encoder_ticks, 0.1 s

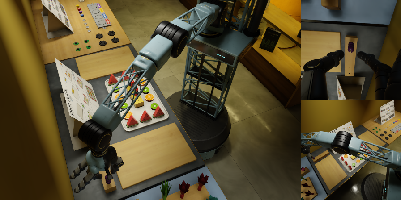R joints -8 71 -8 39 8 71 31, 990 82 148, 0 0 -100, 88 -48 0, 33, tips 0 -30 176, 30 122 159, 0 27 178, -30 125 157. Torso joints 575. Base. Camera 1249 510 1129, -52 -41 -75, -61 79 0
1962,2854,1960,2491,2136,2852,2405,33,0,-30,176,30,122,159,0,27,178,-30,125,157,575,0,0,2048

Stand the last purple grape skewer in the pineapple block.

1963,2868,1961,2492,2136,2836,2404,24,0,-25,176,30,125,157,0,22,178,-30,125,156,575,0,0,2048
